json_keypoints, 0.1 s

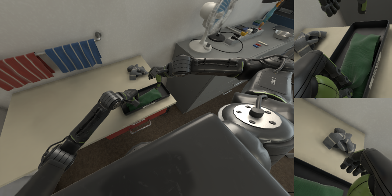R 414 -234 915, 5 18 -98, 100 -4 5, 65, tips 15 7 124, 21 87 125, 4 87 125, -13 88 122, -27 89 109. L 388 -112 820, -9 -22 -97, -73 68 -8, 0, tips 16 -33 125, 22 -47 124, 4 -48 126, -13 -48 121, -28 -50 109. Base. Head -26 57. Camera 84 -32 1348, 48 -23 -84, -44 -90 0
{"right": {"points": [407.1, -255.7, 1032.7, 371.3, -232.8, 912.8, 455.9, -235.7, 916.9], "thumb": [15.1, 7.2, 124.1], "index": [21.1, 86.8, 125.1], "middle": [3.6, 87.2, 124.9], "ring": [-12.7, 87.5, 121.5], "little": [-27.3, 89.3, 108.7]}, "left": {"points": [399.4, -85.8, 936.7, 380.9, -104.9, 819.3, 395.5, -118.4, 820.9], "thumb": [16.1, -32.9, 124.5], "index": [21.5, -47.0, 124.5], "middle": [3.8, -47.8, 125.8], "ring": [-12.5, -47.8, 121.4], "little": [-28.0, -49.8, 109.3]}, "base": [0.0, 0.0, 0.000], "head": [-0.450, 1.001]}

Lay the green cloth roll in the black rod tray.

{"right": {"points": [407.2, -255.6, 1032.7, 371.5, -232.7, 912.8, 455.8, -235.6, 916.9], "thumb": [14.9, 6.6, 123.8], "index": [21.4, 87.3, 125.3], "middle": [3.6, 87.1, 124.9], "ring": [-12.6, 87.6, 121.5], "little": [-27.2, 89.3, 108.6]}, "left": {"points": [399.5, -85.8, 936.2, 374.4, -98.9, 818.1, 402.3, -124.5, 821.1], "thumb": [15.0, -26.9, 124.5], "index": [21.5, -65.1, 126.0], "middle": [3.8, -65.6, 125.7], "ring": [-13.1, -65.1, 121.9], "little": [-28.6, -69.6, 109.7]}, "base": [0.0, -0.1, 0.000]}
